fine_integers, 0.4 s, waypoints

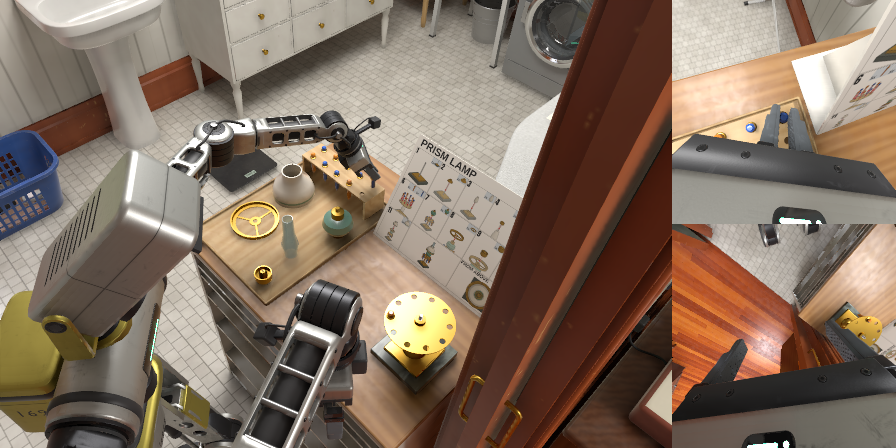R 389 -109 399, 0 0 -100, 0 100 0, 110. L 534 617 128, 52 9 -85, 16 -99 0, 13. Base. Camera 378 -453 1151, 3 66 -75, 100 -5 0
38862,-10937,39853,-20,-31412,-1,11000,53396,61694,12801,-29652,-2419,-8532,1271,0,0,0

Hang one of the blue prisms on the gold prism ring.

38857,-10956,39851,-18,-31415,-6,11000,53323,54561,19907,-29670,-2445,-8517,303,7,0,1
